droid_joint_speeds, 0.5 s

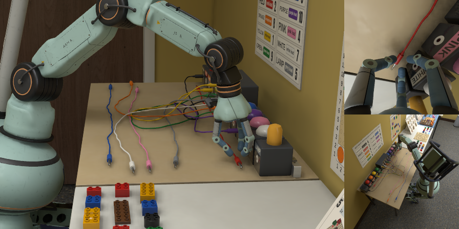R joints 60 37 66 21 62 -48, 374 -539 776, 17 -7 -98, 93 -32 19, 26, tips 0 -21 146, 18 11 146, -18 11 146. Torso joints 26. Base. Camera -372 -1710 1292, 41 86 -29, 90 -43 1

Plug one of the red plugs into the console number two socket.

[-0.02, 0.03, 0.03, 0.01, -0.07, -0.01, 0.82, 0.000, 0.000, 0.000, 0.000, 0.000, 0.000, 0.000, 0.000, 0.000, 0.000, 0.000, 0.000, 0.000]
